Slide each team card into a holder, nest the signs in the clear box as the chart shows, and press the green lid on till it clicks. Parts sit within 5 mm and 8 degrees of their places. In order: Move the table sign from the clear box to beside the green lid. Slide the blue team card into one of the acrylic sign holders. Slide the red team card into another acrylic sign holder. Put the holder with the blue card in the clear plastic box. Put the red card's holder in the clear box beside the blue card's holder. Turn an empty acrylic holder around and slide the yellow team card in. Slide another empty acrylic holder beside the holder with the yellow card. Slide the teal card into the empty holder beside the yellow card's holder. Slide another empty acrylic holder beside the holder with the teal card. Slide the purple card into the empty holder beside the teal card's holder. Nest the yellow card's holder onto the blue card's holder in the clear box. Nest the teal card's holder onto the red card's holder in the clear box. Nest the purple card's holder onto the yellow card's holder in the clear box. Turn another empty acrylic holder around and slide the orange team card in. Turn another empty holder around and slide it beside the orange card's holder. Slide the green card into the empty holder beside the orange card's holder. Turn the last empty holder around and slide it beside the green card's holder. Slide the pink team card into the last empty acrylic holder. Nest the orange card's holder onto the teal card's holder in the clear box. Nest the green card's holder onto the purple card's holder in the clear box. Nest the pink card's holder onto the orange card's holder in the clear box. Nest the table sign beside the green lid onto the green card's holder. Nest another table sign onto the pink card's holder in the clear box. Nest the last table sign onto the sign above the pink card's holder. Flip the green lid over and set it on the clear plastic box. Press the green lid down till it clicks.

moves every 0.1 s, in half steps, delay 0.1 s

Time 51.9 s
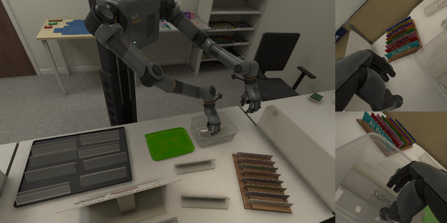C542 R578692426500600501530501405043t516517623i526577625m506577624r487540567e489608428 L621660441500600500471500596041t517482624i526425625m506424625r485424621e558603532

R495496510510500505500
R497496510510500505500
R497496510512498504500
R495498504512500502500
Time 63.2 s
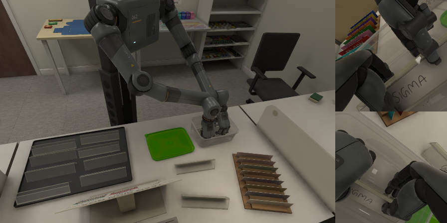C542 R566691418487581557525559423021t516525624i525561624m506564625r487541561e479608410 L586697425499600506472494596047t514516620i524451621m506452617r487455612e542617520

Rt500499500i500501500m500501500
R499494498t500498500i500502500m500502500
R498472501t500498500i500503500m500503500
R498446501497502499500t500498500i500503500m500504500
R496426501489502494500t500493500i501511500m500508500r500499502
R492412501480500488500t501495500i501511500m500508500r500499504
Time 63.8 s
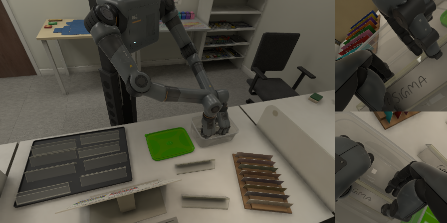C542 R565683418488582556524557421027t516523624i525564624m506568625r487541561e475607404 L587697425499600506472494596047t513516620i524451621m506452617r487455612e542617520

R481408497476498488500r500499505
R473410487477496490500
R460416470481490490500r500500502
R447424459484484493500e441472444
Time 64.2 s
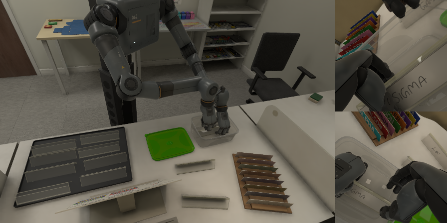C542 R561664416495591541531540414040t517519624i526574624m506575625r487540566e465605395 L586697425499600506472494596047t513516620i524451621m506452617r487454612e542617520

R440432451487480494500
R436436448490480495500
R436438448490480495500
R438436447488480496500 L500496500
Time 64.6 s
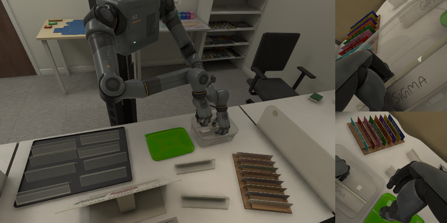C542 R548649405495595531544530415040t517518624i526574624m506575625r487540566e450598384 L586697425499600506472494596047t513516620i524451621m506452617r487454612e542617520

R438436447488478496500 L500472500
R436436448490478495500e420444467 L499446498
R436436448490480495500e418436472 L499432498
R436436448490480495500 L500426500
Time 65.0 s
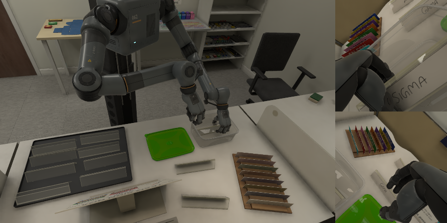C542 R535636393495598521558520421040t517518624i526574624m506575625r487540566e432587377 L586689424499600506472494596047t513516620i524451621m506452617r487454613e543617524

R436438448490480495500 L500426500e522486524
R436438448488480496500 L496428501
R436436446488482496500 L479436506498502501500
R436438448490482495500 L460448514496502501500
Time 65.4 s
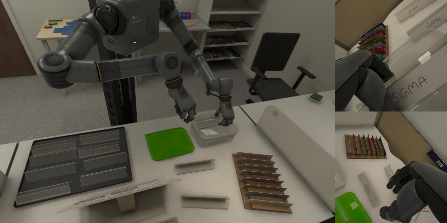C542 R521622381496599512570511429040t517518624i526574624m506575625r487540566e413569376 L586673425499600505472495596047t513516620i524451621m506452617r487454613e547615530

R444444456491484495500 L443470520496502501500
R451452463492486497500 L435490521496502500500
R456458466492486497500 L432500523496500500500
R458458465492486497500e490328577 L420502527496500500500
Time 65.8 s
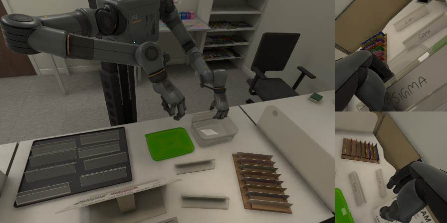C542 R509611372498600505578504438040t517518624i526574624m506575625r487540566e401539386 L573668429499600502473498596047t513516620i524451621m506452617r487454613e542620539

R461458466492488497500e499362580 L410502533494502500500
R473470476495494498500e499426552 L402502534494502500500
R488490492 L399502533494502500500
R497500497500500500500 L398502531494502500500
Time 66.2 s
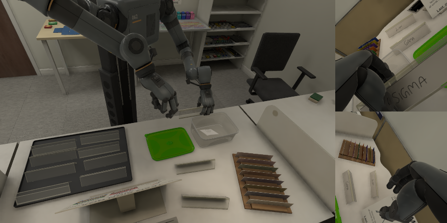C542 R503603367500600500583500444040t517518624i526574624m506575625r487540566e401520397 L554668436500600497474503596047t513516620i524451621m506452617r487454613e531625551

L400502531493502498500
R502500499 L413502530493502498500
L429502526494502500500
L458500514
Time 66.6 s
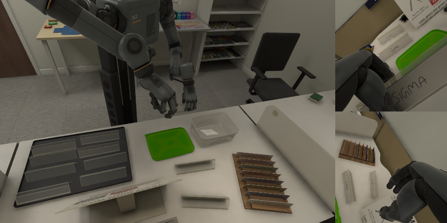C542 R503604366500600500583500444040t517518624i526574624m506575625r487540566e401520397 L534668442501600491475509596047t513516620i524451621m506452617r487454613e519628560

hold
hold
L502502499
hold
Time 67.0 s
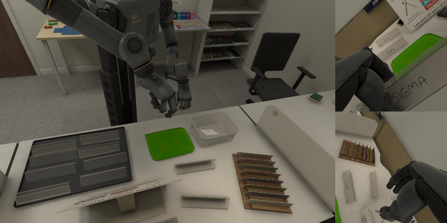C542 R503604366500600500583500444040t517518624i526574624m506575625r487540566e401520397 L531668443501600490475510596047t513516620i524451621m506452617r487454613e518628561

hold
R499498503 L499500503
R499498503 L501500502
L501500502
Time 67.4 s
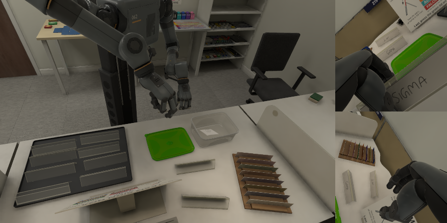C542 R503603366500600500583500444040t517518624i526574624m506575625r487540566e401520397 L531668444501600490475509596047t513516620i524451621m506452617r487454613e518628561

hold
hold
hold
L500528500499500498500
L500558500499500496500
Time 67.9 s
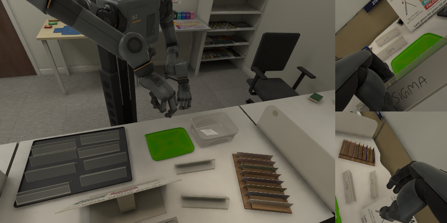C542 R503603366500600500583500444040t517518624i526574624m506575625r487540566e401520397 L531669444501600490475510596047t513516620i524451621m506452617r487454613e517628561

L501578502500498496500
L501584502500498494500
L498582501498498494500
L498572501498498494500
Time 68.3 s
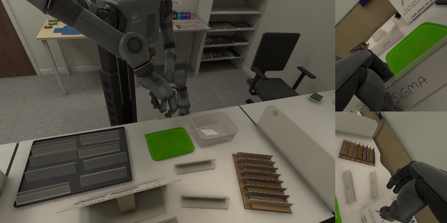C542 R503603366500600500583500444040t517518624i526574624m506575625r487540566e401520397 L531686444505599490474511596047t513516620i524451621m506452617r487454613e511630560

L501552502
L501534502
L501516502
L500504500
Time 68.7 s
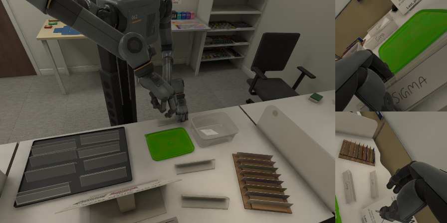C542 R503603366500600500583500444040t517518624i526574624m506575625r487540566e401520397 L531696444507599490474512596047t513516620i524451621m506452617r487454613e508631558

hold
hold
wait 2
L501498497
hold
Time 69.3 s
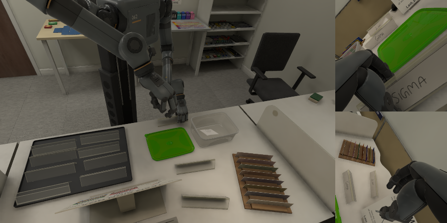C542 R503603366500600500583500444040t517518624i526574624m506575625r487540566e401520397 L531696444507599489474512596047t513516620i524451621m506452617r487454613e508631558

hold
hold
Lt506505499i500497501m500495503r500495503
Lt505506498
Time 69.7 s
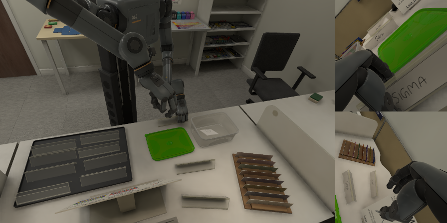C542 R503603366500600500583500444040t517518624i526574624m506575625r487540566e401520397 L532696443507599489474512596049t514517620i524451621m506452617r487453613e508631558

Lt505506498
Lt502503499i500496501m500495503r500495502
Lt500499501i500495502m500495503r500495502
Lt499496502i500495502m500495503r500495502
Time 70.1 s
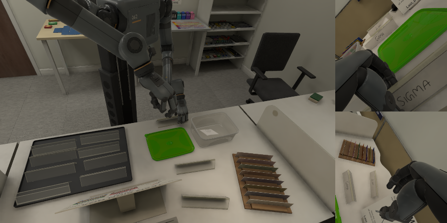C542 R503603366500600500583500444040t517518624i526574624m506575625r487540566e401520397 L531696443507599489474512596058t519520619i524446622m506445622r487447617e508631558

Lt498496501i500495501m500495502r500495502
Lt499498501i500496501m500495502r500495502
Lt500498501i500496501
Lt500498501i500497501r500497501
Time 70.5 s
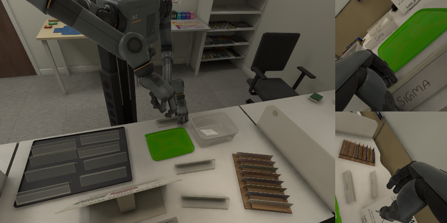C542 R503603366500600500583500444040t517518624i526574624m506575625r487540566e401520397 L531696443507599490474512596060t517516621i525440624m506439624r486441619e508631558

Lt500499500r500498501
hold
L500496500r500499501
L499472503t500499501
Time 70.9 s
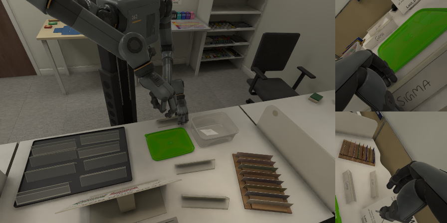C542 R503603366500600500583500444040t517518624i526574624m506575625r487540566e401520397 L531696443507599490474512596060t517515621i525439625m506438624r486439620e508631558

L500444504t500498501
L504420505t500499500e521490522
L511408506500496500500t500501500e527488519
L530412521501490502500e522486524
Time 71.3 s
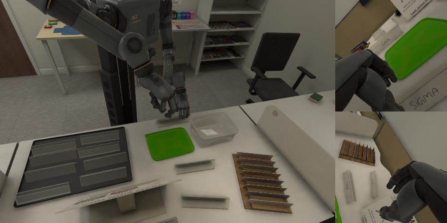C542 R503603366500600500583500444040t517518624i526574624m506575625r487540566e401520397 L532680445507599489473512595059t517514621i525439625m506438624r486438621e512629562

L548424541501484502500t500501500e515484533
L561444556503478503500e509482539
L567452562503476503500
L571456565503476503500
